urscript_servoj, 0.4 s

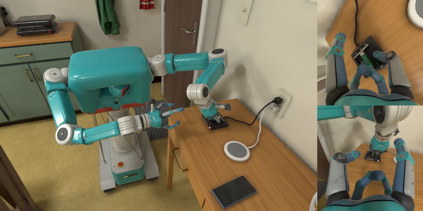R joints 75 6 -44 80 102 -38 84, 435 243 111, -15 99 -7, 78 8 -62, 64, tips 0 -38 124, 72 0 123, 0 39 124, 17 0 79. L joints 97 83 -80 113 -99 112 47, 451 449 48, -3 57 -82, 100 1 -3, 25, tips 0 19 124, 73 0 123, 0 -20 124, 17 0 79. Torso joints 203. Camera 1016 16 644, -76 20 -62, 26 96 -1
servoj([1.3031, 0.1025, -0.7695, 1.4013, 1.7750, -0.6652, 1.4719]) # right
rq_move(126) # right
set_thumb([0.000, -0.038, 0.124]) # right
set_index([0.072, 0.000, 0.123]) # right
set_middle([0.000, 0.039, 0.124]) # right
set_ring([0.017, 0.000, 0.079]) # right
servoj([1.6957, 1.4537, -1.3921, 1.9745, -1.7287, 1.9484, 0.8268]) # left
rq_move(205) # left
set_thumb([0.000, 0.019, 0.124]) # left
set_index([0.073, 0.000, 0.123]) # left
set_middle([0.000, -0.020, 0.124]) # left
set_ring([0.017, 0.000, 0.079]) # left
set_torso([0.203])

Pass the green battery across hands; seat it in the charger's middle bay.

servoj([1.3043, 0.1034, -0.7696, 1.4024, 1.7745, -0.6648, 1.4734]) # right
rq_move(127) # right
set_thumb([0.000, -0.039, 0.123]) # right
set_ring([0.017, 0.000, 0.080]) # right
servoj([1.8534, 1.4757, -1.5128, 2.0042, -1.6541, 1.9460, 0.8445]) # left
rq_move(207) # left
set_thumb([0.000, 0.018, 0.123]) # left
set_middle([0.000, -0.018, 0.124]) # left
set_ring([0.017, 0.000, 0.080]) # left
